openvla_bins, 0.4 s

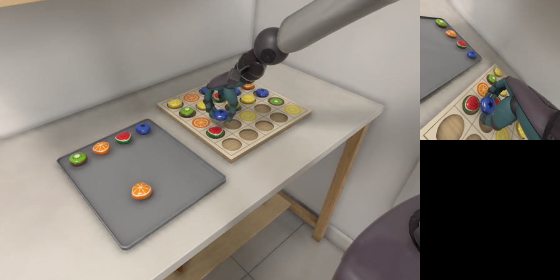R 28 -71 799, -1 78 63, -81 -38 46, 36, tips 15 19 124, 24 69 125, 6 70 125, -10 43 56, -22 42 51. Camera 1256, 0 -78 -62

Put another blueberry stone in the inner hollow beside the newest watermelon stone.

144 131 140 128 137 136 54 128 128 128 128 128 128 128 128 128 128 128 128 128 128 128
